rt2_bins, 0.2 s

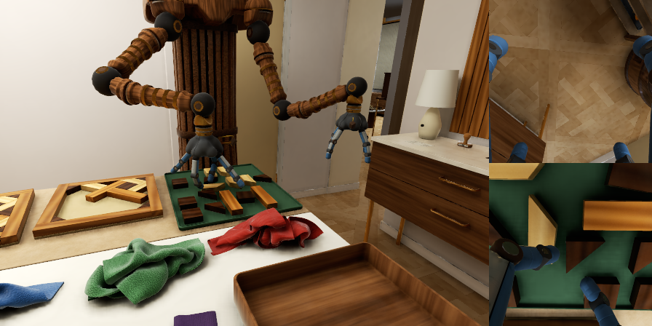R 627 -254 67, -1 0 -100, 65 -76 -1, 46, tips 0 -33 179, 146 0 158, 0 33 179, -146 0 158. L 680 392 116, 0 0 -100, 0 -100 0, 195, tips 0 110 179, 110 0 179, 0 -110 179, -110 0 179. Base. Camera 1557 -540 466, -85 41 -32, 43 90 1

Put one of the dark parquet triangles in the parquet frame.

0 133 136 122 128 128 128 194 128 128 128 128 128 128 128 128 128 128 128 128 128 128 128 128 128 128 0 128 128 128 128 128 128 128 128 128 128 128 128 128 128 128
